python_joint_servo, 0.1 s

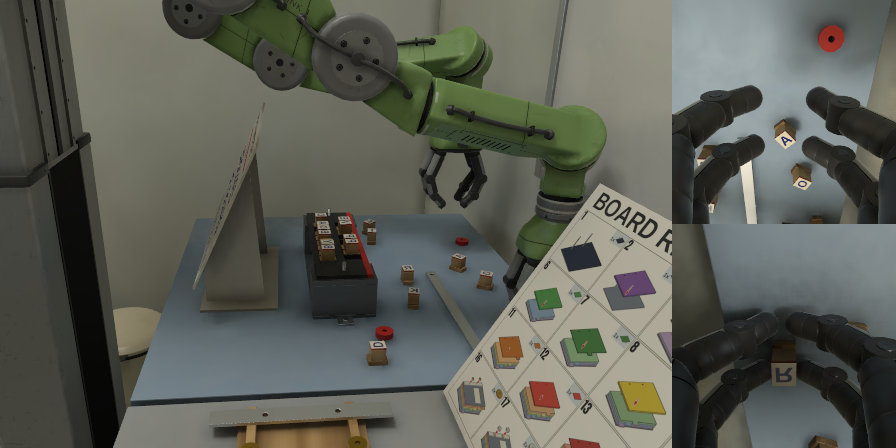R joints 0 47 -2 32 153 92 -25, 639 -199 28, -1 0 -100, -100 5 1, 4, tips 18 -11 145, 18 9 145, -18 15 146, -18 -16 146. L joints -14 19 30 51 43 -124 -124, 580 77 114, 0 0 -100, 100 -1 0, 27, tips 19 21 146, 18 -22 147, -18 -21 147, -18 21 146. Torso joints 786. Base. Camera 259 -884 434, 11 93 -36, 99 -11 2
right.servo_j([0.004, 0.825, -0.035, 0.552, 2.667, 1.606, -0.436])
right.gripper.move(0.004)
right.move_thumb(0.018, -0.011, 0.145)
right.move_index(0.018, 0.009, 0.145)
right.move_middle(-0.018, 0.015, 0.146)
right.move_ring(-0.018, -0.016, 0.146)
left.servo_j([-0.237, 0.327, 0.530, 0.887, 0.757, -2.167, -2.156])
left.gripper.move(0.027)
left.move_thumb(0.019, 0.021, 0.146)
left.move_index(0.018, -0.022, 0.147)
left.move_middle(-0.018, -0.021, 0.147)
left.move_ring(-0.018, 0.021, 0.146)
torso.move(0.786)
base.move(0.000, 0.000, 0.000)

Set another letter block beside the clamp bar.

right.gripper.move(0.014)
right.move_thumb(0.018, -0.015, 0.146)
right.move_index(0.018, 0.015, 0.147)
right.move_ring(-0.018, -0.015, 0.147)
left.gripper.move(0.026)
left.move_index(0.018, -0.021, 0.146)
